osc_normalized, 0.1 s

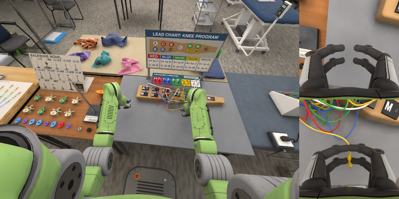R 524 -214 831, 20 -13 -97, 26 -95 18, 0, tips 18 -5 129, 18 4 129, -18 10 128, -18 -9 128. L 520 244 843, 26 4 -97, 17 -99 0, 19, tips 19 18 131, 18 -18 131, -18 -18 131, -18 18 131. Base. Camera 106 8 1542, 57 6 -82, 11 -99 0

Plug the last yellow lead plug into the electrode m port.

[0.070, -0.091, 0.045, -0.045, -0.191, -0.038, 1.00, 0.000, 0.000, 0.000, 0.000, 0.000, 0.000, 0.000, 0.000, 0.000, 0.000, 0.000, 0.000, -0.003, -0.001, 0.002, 0.000, 0.000, 0.000, 0.70, 0.000, 0.000, 0.000, 0.000, 0.000, 0.000, 0.000, 0.000, 0.000, 0.000, 0.000, 0.000, 0.000, 0.000, 0.000]
